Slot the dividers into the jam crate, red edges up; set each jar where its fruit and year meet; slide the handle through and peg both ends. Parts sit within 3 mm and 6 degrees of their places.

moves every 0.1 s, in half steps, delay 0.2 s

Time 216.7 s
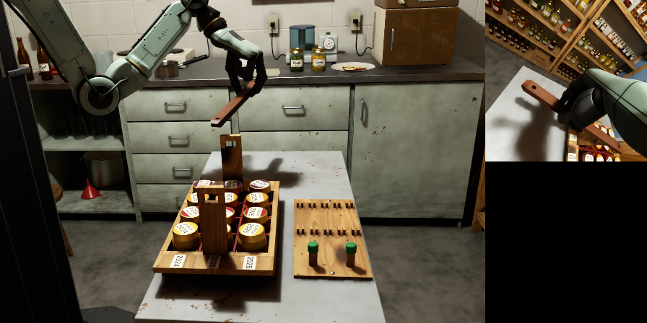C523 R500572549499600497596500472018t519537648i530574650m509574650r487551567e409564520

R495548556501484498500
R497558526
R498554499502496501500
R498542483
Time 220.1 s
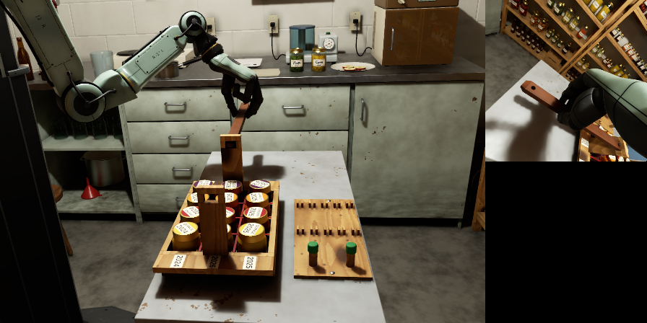C523 R497589553499600492599500486018t519537648i531573649m508574650r487552567e400567516

R494500456
R493500442
R493500433
R492500430
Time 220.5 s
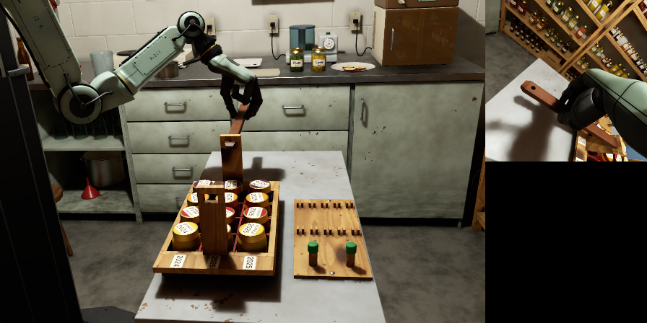C523 R496589546499600492599500486018t519537648i531573649m508574650r487552567e397568512

R492500430
R492500430
R492500430
R493500433t505528490
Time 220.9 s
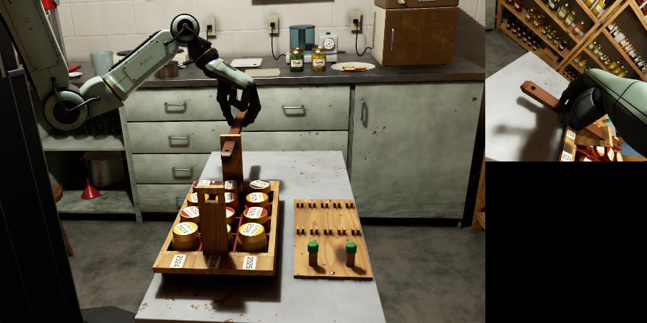C523 R494589532499600492599500486018t519537648i531573649m508574650r487552567e392569508

R493500437
R494500447
R495500463
R498500478t504521494i498489497m499489496
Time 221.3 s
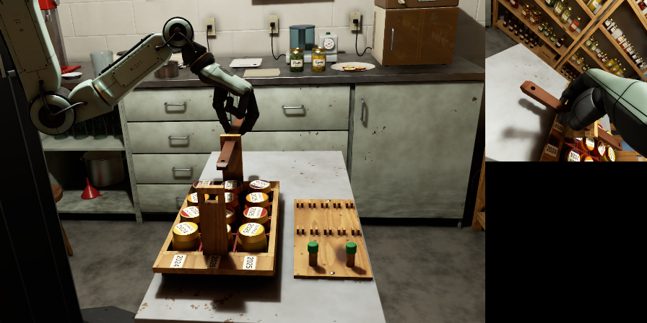C523 R493589517499600492599500486018t519537648i531573649m508574650r487552567e388569504

R498500490t501507498i499496499m500496499
R499500497500500500500t500499500i500501500m500501500
hold
Ri500501500m500501500
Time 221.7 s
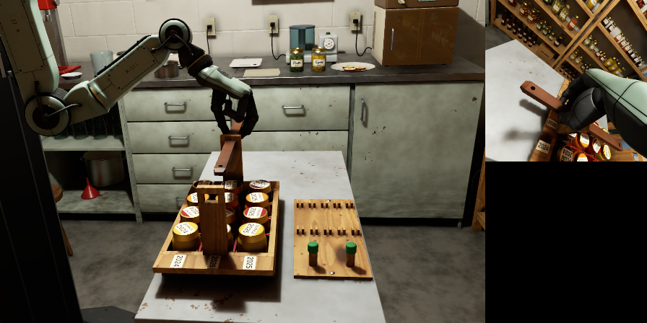C523 R492589512499600492599500486019t519536648i531574650m508575650r487552567e386570503

Rt500500499i500501500m500501500
Rt500498500i500503500m500503500
Rt500496500i500506500m500506500r500499503
Rm500504500r500499506
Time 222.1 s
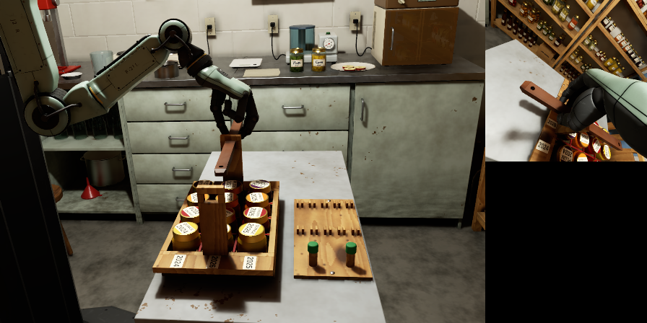C523 R492589512499600492599500486023t519534648i531575650m508577650r487552567e386570503

Rt500498500r500499506
Rr500499507
Ri499500500r500499506
Rr500498505
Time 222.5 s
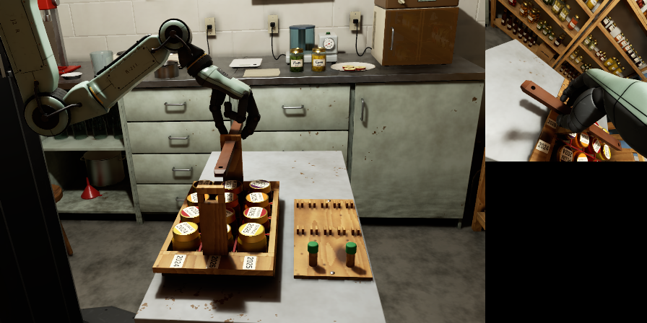C523 R492589512499600492599500486031t519531648i531581650m508581650r487550573e386570503

hold
hold
R500486500
R499470497t500499500i500502500m500502500
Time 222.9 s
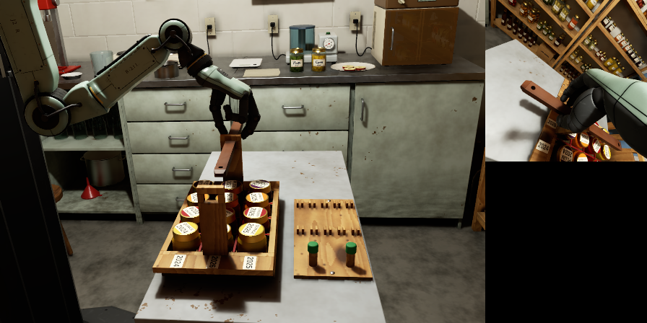C523 R492589512499600492599500486032t519531648i530581650m508581650r487548579e386570503

R499448486
R495432470503500499500t500498500i500502500
R493436442504498500500
R490454417504496500500
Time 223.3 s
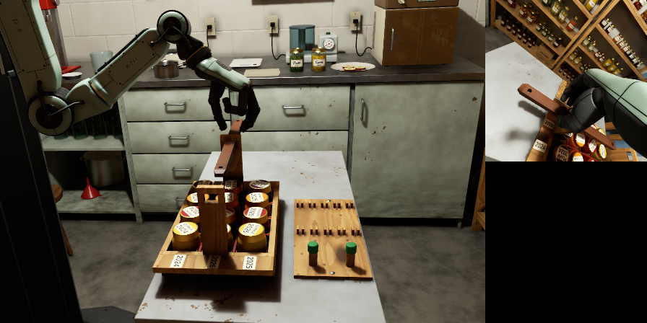C523 R492583510499600492599500486033t519530648i530582650m508583650r487548579e389569504

R489482406506498501500
R490506404507498499500
R490534417504498500500
R492558434503498499500
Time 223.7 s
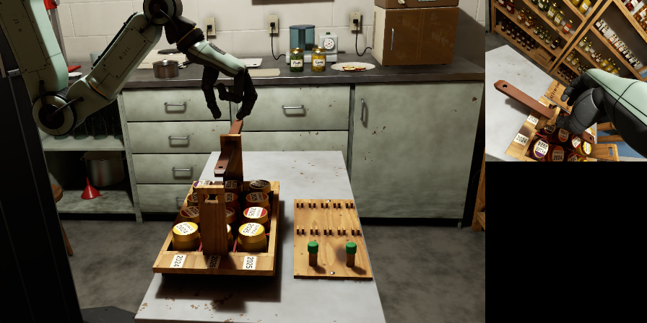C523 R490573492500600498599500488036t519529648i530583650m508583650r487548579e392569500

R496564461
R498558483t501501500i500499500m500498499
R498542495t501505500i500496500m500494499
R501526498t500508500i500492500m500495500
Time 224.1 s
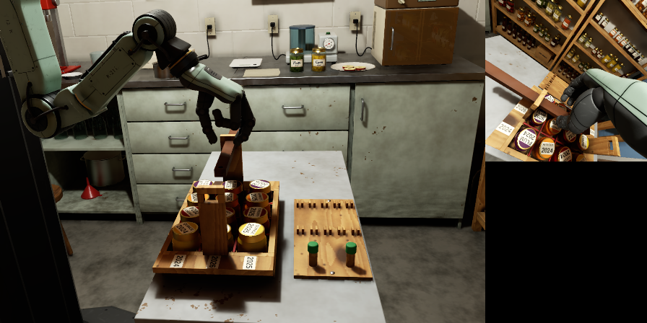C523 R489583480500600500599500490036t519529648i530583650m508583650r487548579e387569499

R500512500500500500500t500504500i500495500m500496500
Rt500503500i500495500m500496500
Rt500503500i500497500m500496500
Ri500495500m500496500
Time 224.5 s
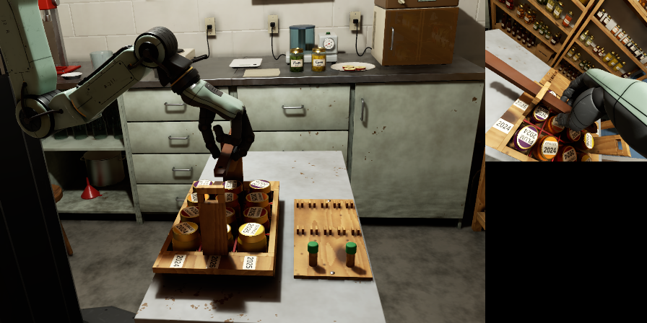C523 R488590479500600500599500490024t519535648i530577650m508578650r487548579e384570500

Ri500498499m500499499
Rt501514496i499493497m500494497r500501498
Rt502524492i498489496m499490496r500500496
Rt503528490i498486496m499488495
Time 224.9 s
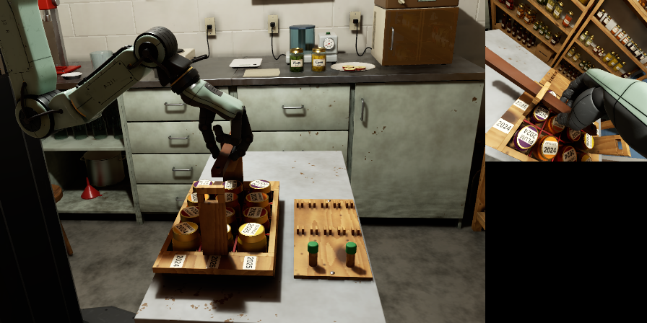C523 R488590479500600500599500489021t519535649i531575650m508575650r487548579e384570500

Ri498485496m499487495r500500497
R500500500i498485495r500500497
Rr500500497
Rr500501497
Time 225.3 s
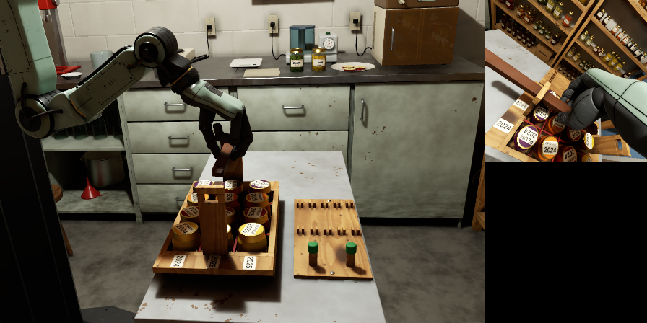C523 R488590479500600500599500490018t519537648i531575650m508574649r487548575e384570500

R499500497r500501497
R498500487
R498500474t503527490r500501497
R496500452500498500500
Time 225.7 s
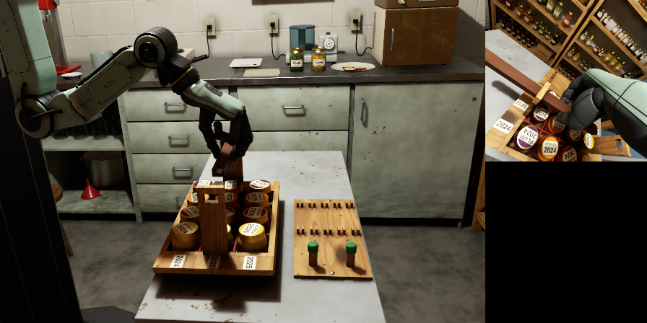C523 R488590479500600500599500489018t519537648i530574650m508574649r487549571e384570500

R494500435
R496500432500498500500r500502499
R496500439500498500500
R496500457
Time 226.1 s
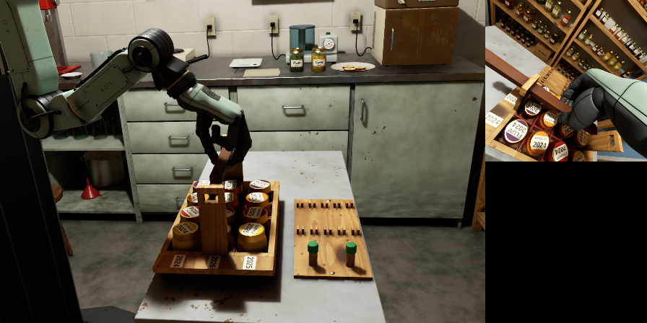C523 R487590469500600500600500490018t519537648i530574650m508574649r487550568e386570499

R496498473
R498498487
hold
hold
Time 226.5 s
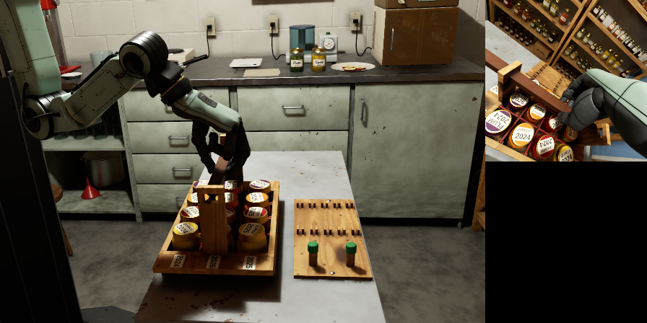C523 R487590458500600501600500491018t519537648i530574650m508574649r487552568e389569496

R500500500
R500500496500498500500
R500500491
R499500488
R499500488
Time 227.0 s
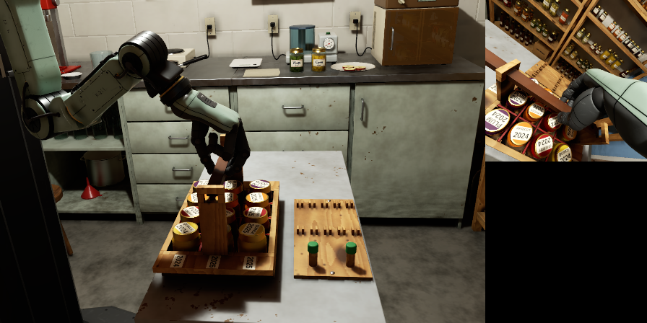C523 R487590458500600500600500492018t519537648i530574650m508574649r487552568e390569495

R498498490
R498498490499500502500
R499498488
R500500487
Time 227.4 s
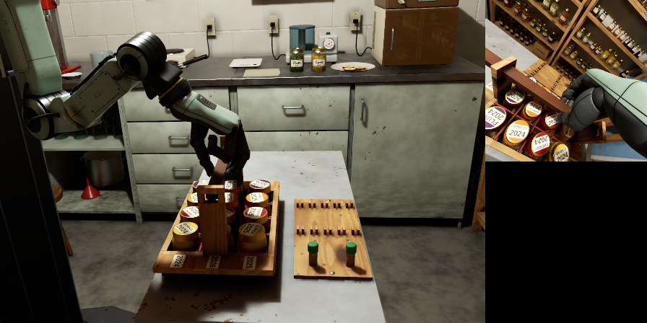C523 R486590455500600501600500492018t519537648i530574650m508574649r487552568e390569495

R499500488
R498498490
R498500490
R499500488
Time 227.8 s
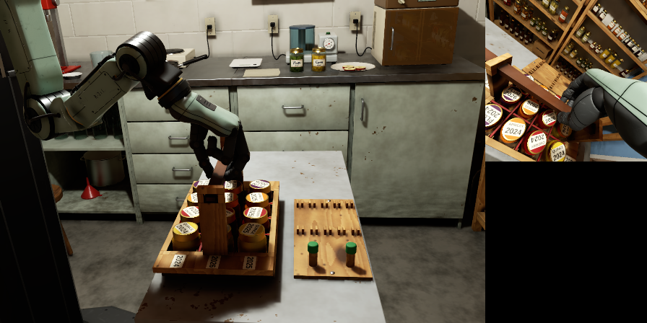C523 R486590453500600500600500492018t519537648i530574650m508574649r487552568e391569493

R499500488
R499500488
R498500490
R498500490
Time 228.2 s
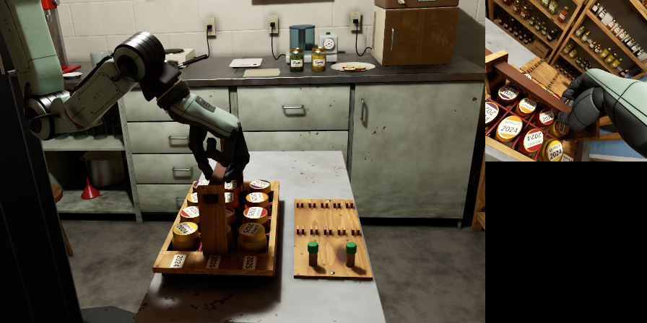C523 R486590450500600500600500492018t519537648i530574650m508574649r487552568e392568492

R499500488
R498500487
R498500487
R499500488
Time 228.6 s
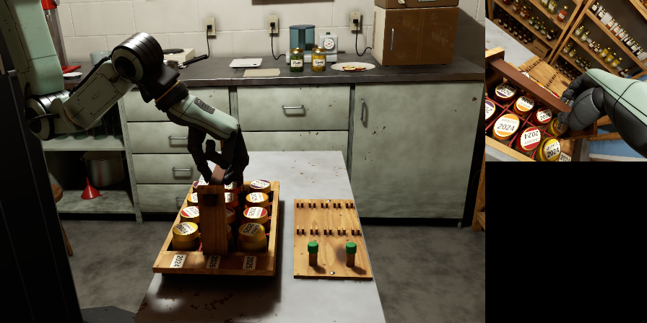C523 R486590448500600500600500492018t519537648i530574650m508574649r487552568e393568492

R498500490
R498500490t502522493i498488496m500490496
R499500493t501508498i499495499m500496499
Rt500499500i500501500m499500500
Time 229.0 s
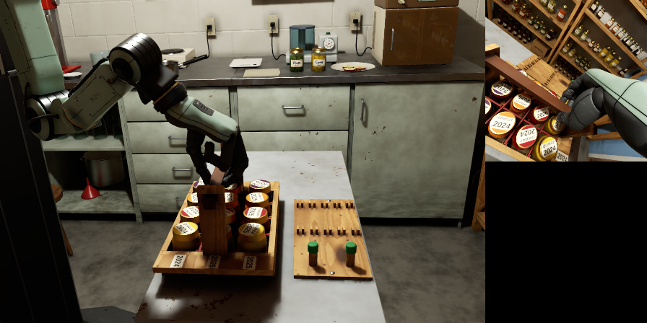C523 R485590445500600500600500492018t519537648i530574650m508574649r487552568e394568490

Rm500501500
Ri500501500
Rt500500499i500501500m500501500
Rt500498500i500503500m500503500
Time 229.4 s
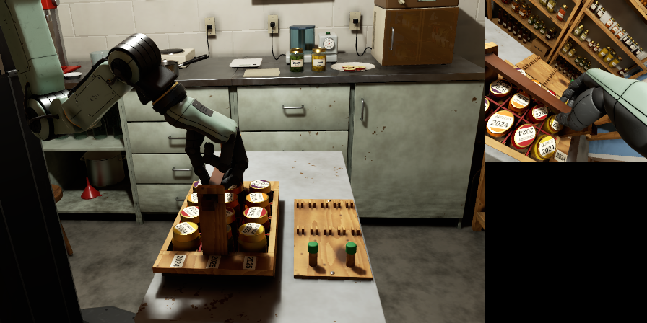C523 R485590444500600500600500492022t519535648i530576650m508576650r487552568e394568490

Rt500496500i500506500m500506500r500499503
Ri500504500m500505500r500497507
Rr500497508
Rr500498507
Rr500499505
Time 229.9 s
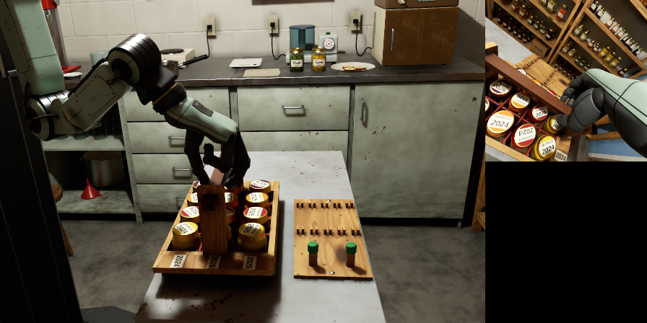C523 R485590444500600500600500492030t519531648i530581650m508581650r487551571e394568490

hold
Rr500500502
hold
R500498500
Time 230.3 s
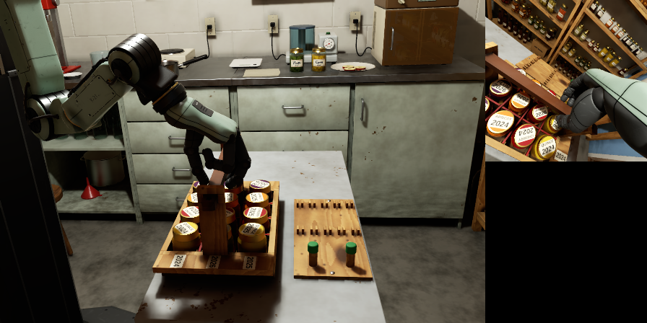C523 R485590445500600500600500492032t519531648i530581650m508582650r487548579e394568490

R500490500
R503478499
R509468496
R514460491
R511466492
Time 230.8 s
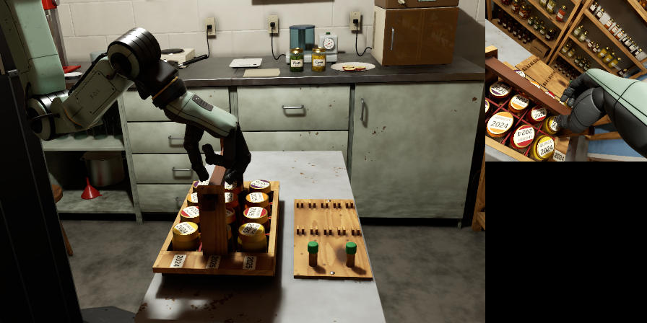C523 R486585444500600500600500492032t519531648i530581650m508582650r487548580e396567488

R507480495
R504492497
hold
hold
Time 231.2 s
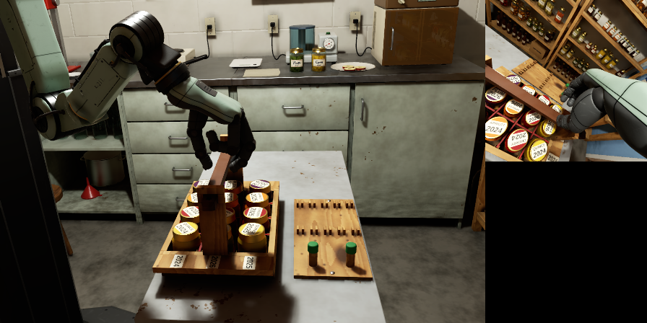C523 R488580443500600500600500492032t519531648i530581650m508582650r487548580e399566486

Ri500502500m500499500
Rt500491502i499512502m500490493
Rt500477503i496526503m499478476
Rt500466501i494532501m499475458
Rt501467497i492530496m500485455
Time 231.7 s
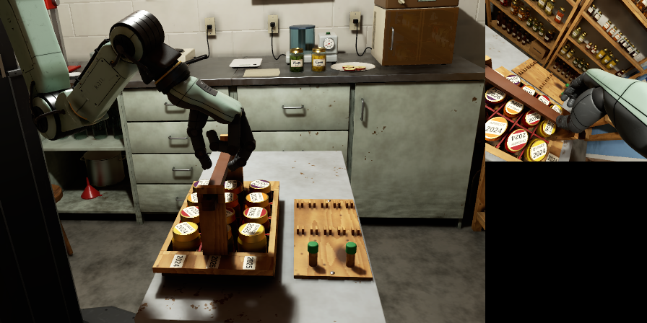C523 R488580443500600500600500492042t519521650i529595653m507569640r487548580e399566486

Rt501478496i493518495m501492470
Rm501499485
Rm501499493
Rm500500495
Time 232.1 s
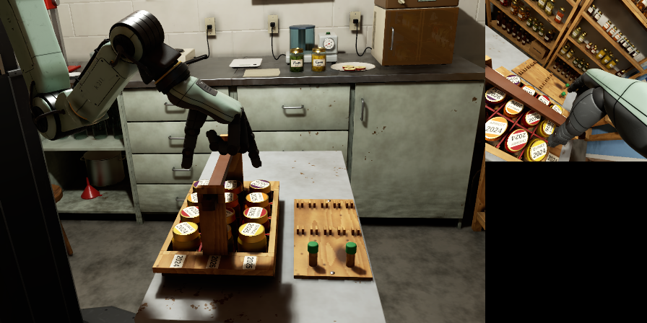C523 R488580443500600500600500492080t520489648i521623649m507553596r487548580e399566486

hold
R500498500t500506501i500492502
R503490499t500510501i500488502
R506484497t500512501i500487501
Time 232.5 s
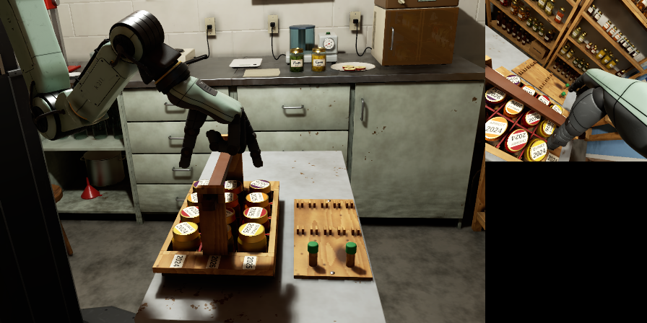C523 R488580443500600500600500492082t520487648i520625648m508552590r487548580e399566486

R513482493t499511500i499489500
R520482488t499510500i499490500
R530482482t500511500i500490500
R538484475t500511500i500489500
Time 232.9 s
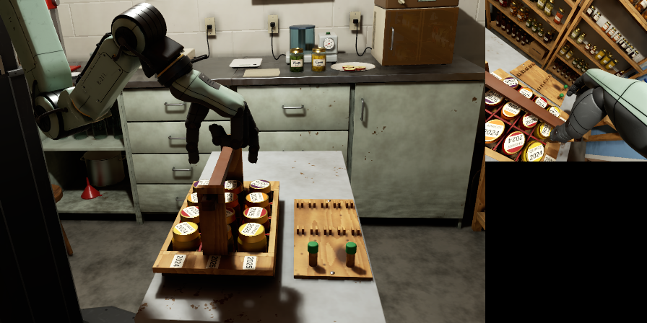C523 R491576441500600500600500492057t519503649i519606650m508552590r487548580e403565483

R545500474500502500500t500511500i500489500
R551520477t500510500i500489500
R553532481t500510500i500489500
R552536483t500510500i500489500
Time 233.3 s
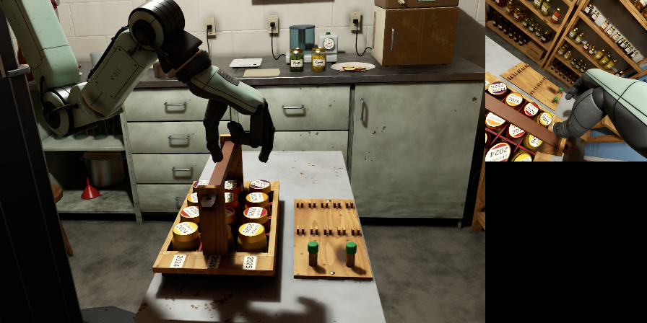C523 R501577436499600501600501491037t519517649i519593650m508552589r487548580e411562478

R550542486t500510500i500495500
R546548491t500509500i500495500
R544552494t501501499i501495499
R543554496499502497500t501509498i502485497m500500497r500500498
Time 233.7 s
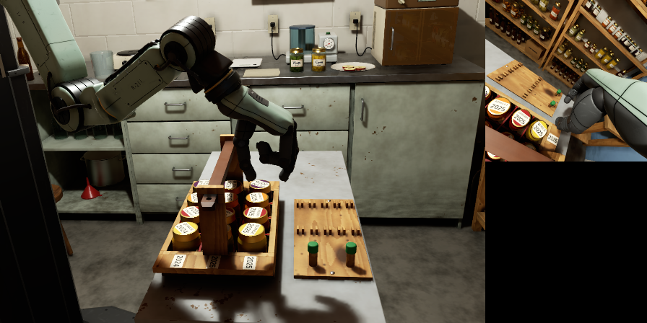C523 R511584433499600501600501491022t519527649i520584650m508552589r487548580e415559476

R541554495t500501500i500498500m500500501r499500500
R539552496t500503500i500499500m500500501r499500500
R536552497t500512498i501491498m500500499r500500498
R533552497498502499500t500500501i500503501m500501500r501500501
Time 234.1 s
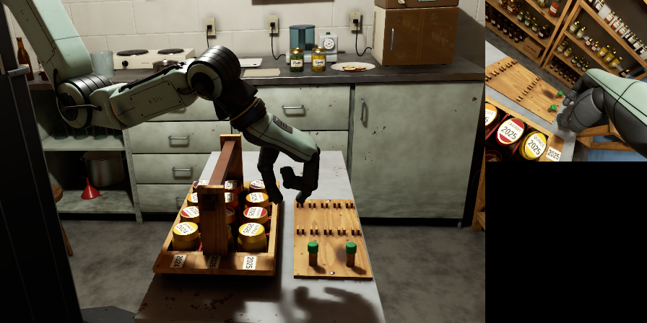C523 R521598432499600501600501491014t520532648i521578649m508552589r486548579e420557475

R529544497i499505501
R521536500m500500502r500500502
R513528500
R509524500t500499500
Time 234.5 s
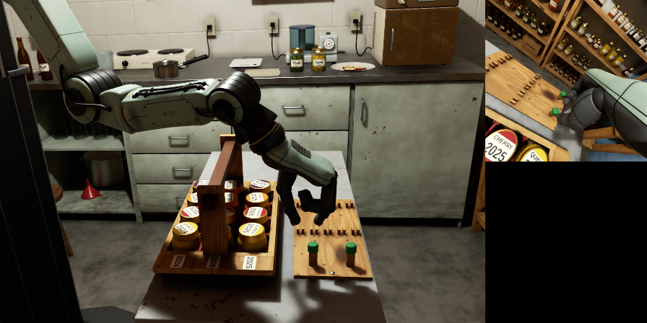C523 R527607431499600501599501490013t520534649i521579650m508553589r487548580e424555474

R507518499
R504512500
R500506500
hold
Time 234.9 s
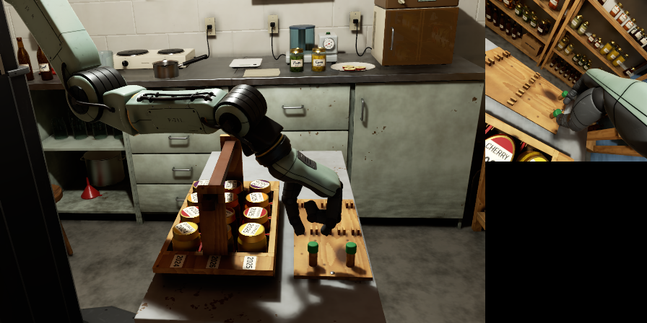C523 R529611431499600500599501490015t520532649i520580650m508552590r487548580e426554473

hold
R500500500
hold
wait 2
R498508499
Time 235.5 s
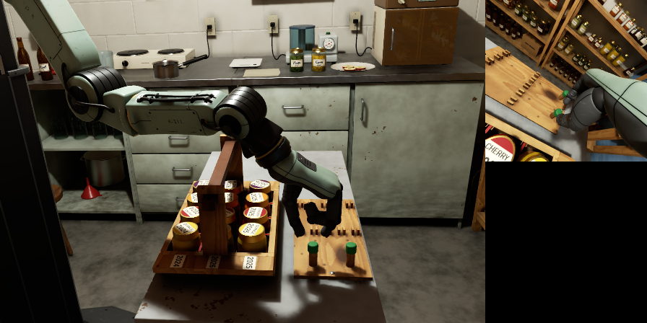C523 R529612431499600500599501490015t520532649i520580650m508552590r487548580e425554473

R499518497
R498526499
R500530500t500503500i500499500
R500524500499500497500t500506500i501496500
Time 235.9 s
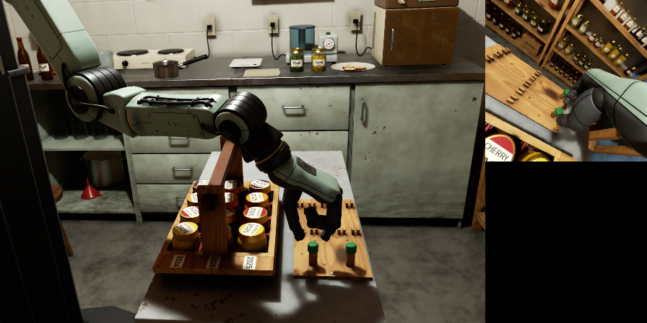C523 R529615431499600500599501490015t520532649i520580650m508552590r487548580e426554473

R500516500
R500508500500500500500t500504500i500496500
R500502500t500501500i499500500
Rt500508498i500493498m500500498r500500498
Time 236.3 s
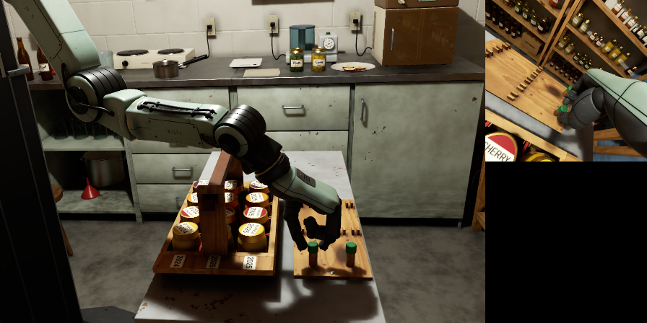C523 R529619431500600500599500490008t520538649i521576650m508552590r487548580e425554473

Rt501518494i502484495m500499496r500500496
Rt502526490i504475491
Rt503527490i505474490m500500496r500500496
Rm500500496r500500497
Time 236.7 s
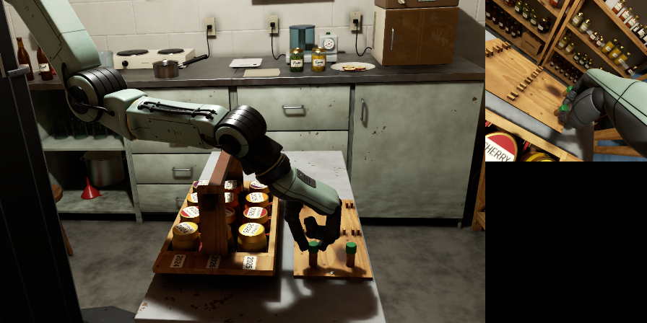C523 R529619431500600500599500490003t520541648i521574649m508552587r487548577e426554473

Rm500500496r500500497
Rm500500496r500501497
Rt506525490m500500496r500501497
R500498500t507524491i501476490m500500496r500501497
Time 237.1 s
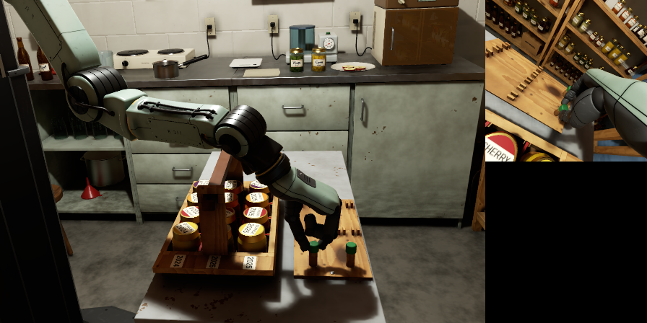C523 R529619431500600500599500490001t517542648i525573650m508552582r487549573e426554473

R500486500
R500470500t507523491m500501498r500501497
R497446501i502477491m500501498
R496424500
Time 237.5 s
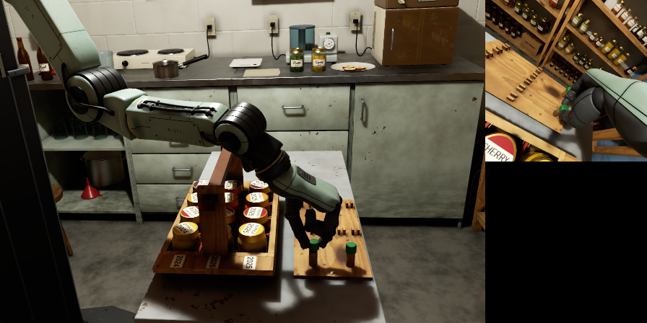C523 R529617431500600500599500490001t518542648i523573650m508552578r486550570e425554473

R484412496t506523491m500501499r500501499
R468406492
R452410488
R443414483
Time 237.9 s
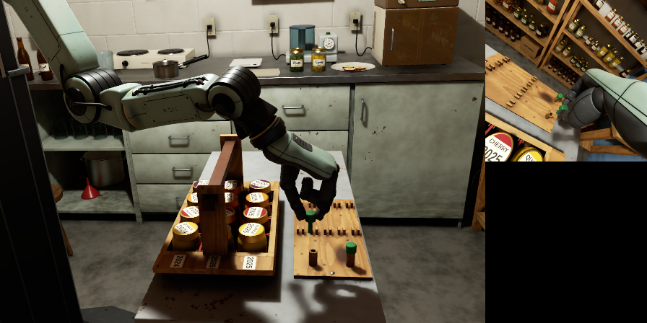C523 R526597430501600500599499490003t521542648i522573649m508553576r486551567e423555474

R436420484
R432426484
R422438485t502524491
R411452484
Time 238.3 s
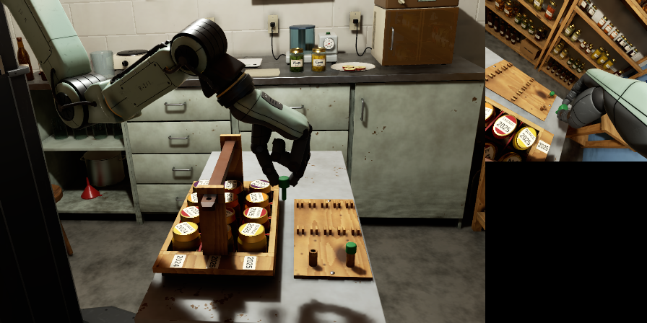C523 R512579426501600499599499490003t522541648i522573649m508554576r486551567e418557472

R406472486
R410490490
R424502493
R442510494
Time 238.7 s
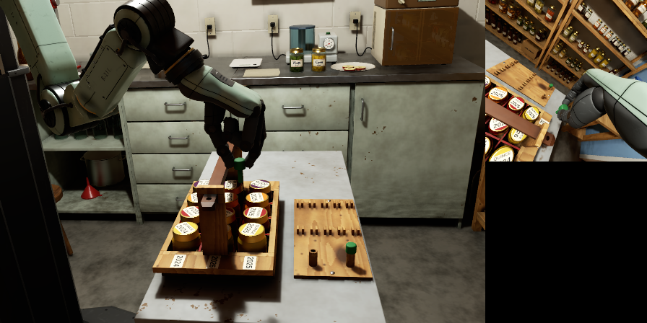C523 R492572424501600500599499490003t522542648i522573649m508554576r486551567e408561473

R464516495
R483516498
hold
R500504500
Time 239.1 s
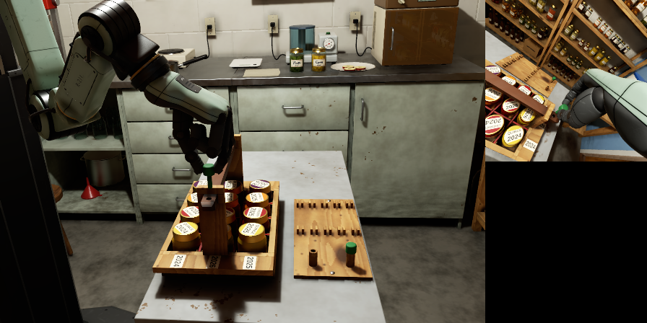C523 R483574423501600500599499490003t522542648i522573649m508554576r486551567e404563475

hold
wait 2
R500502500
R498506499
R498510499
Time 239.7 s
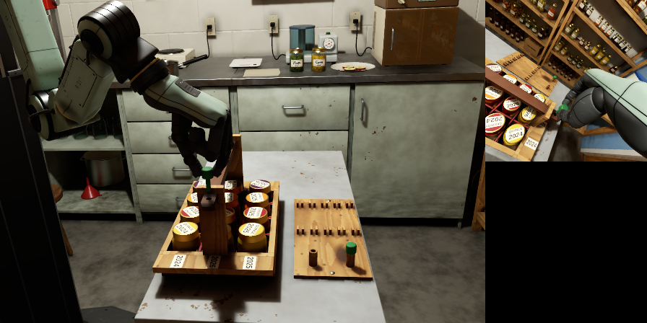C523 R483575423500600500599500490003t522542648i522573649m508554576r486551567e403563475

R498512499
R500510500
R500510500
R500510500
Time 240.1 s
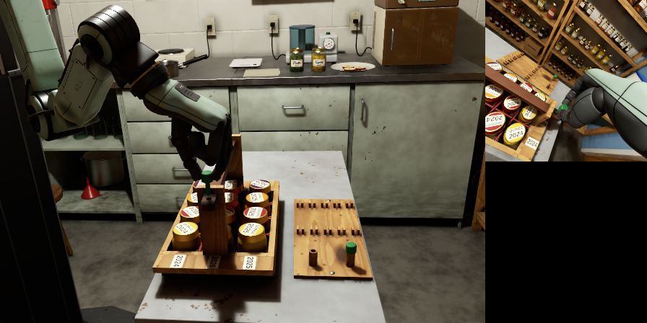C523 R483578423500600500599500490003t522542648i522573649m508554576r486551567e402564476

R500506500
hold
hold
R499504502
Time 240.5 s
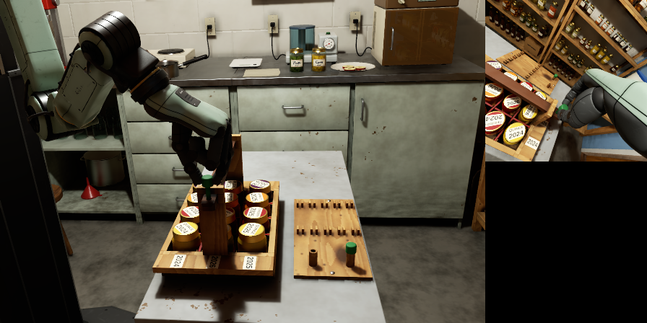C523 R483579423500600500599500490003t522542648i522573649m508554576r486551567e402564476

R501510503
R501514503
R499516502
R499516502t502524491i504476491
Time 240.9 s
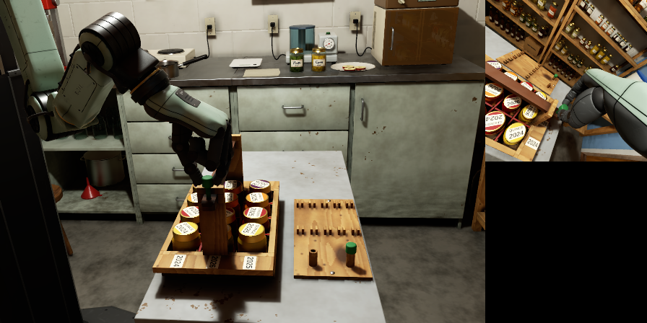C523 R483580423500600500599500490003t521542648i522573649m508554576r486551567e401564477

R499518502
R500518500
R500516500
hold
